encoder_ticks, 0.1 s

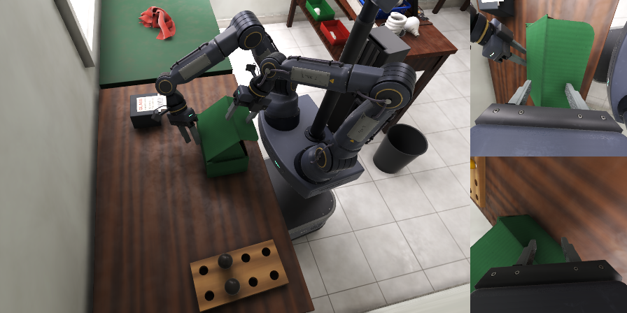R joints -31 42 -38 82 37 78 -42, 495 -69 71, -18 52 -84, 44 -72 -54, 51. L joints -98 15 -49 107 -20 60 -43, 340 -14 193, 41 -7 -91, -90 14 -41, 70. Torso joints 353. Camera 636 579 944, -25 -50 -83, -92 38 5
1694,2527,1615,2979,2465,2932,1571,51,934,2219,1494,3265,1824,2735,1558,70,353

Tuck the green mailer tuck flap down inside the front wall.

1695,2528,1615,2979,2465,2933,1571,51,939,2228,1493,3292,1809,2692,1572,69,353
